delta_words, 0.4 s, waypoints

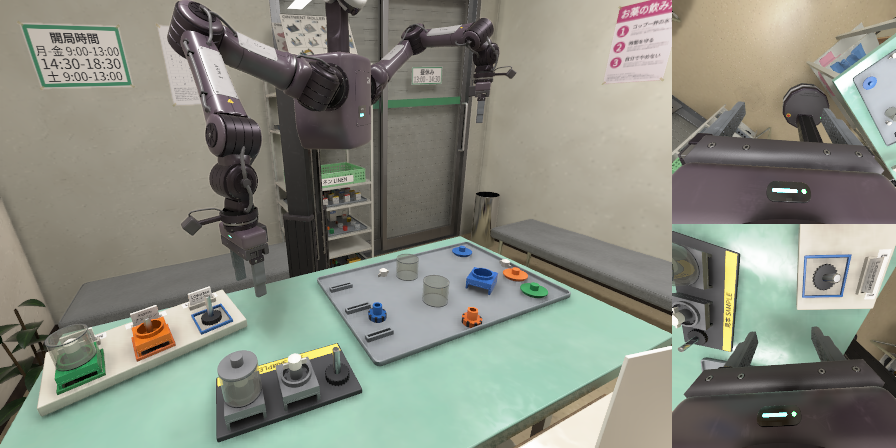R -190 328 570, 0 100 0, -65 0 76, 78. L 521 76 1239, 0 100 0, -38 0 -93, 110. Base. Camera 452, -2 35 94, 100 5 0

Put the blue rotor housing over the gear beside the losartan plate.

R right 145 down 13 away 38 ccw 4 L right 0 B500500500
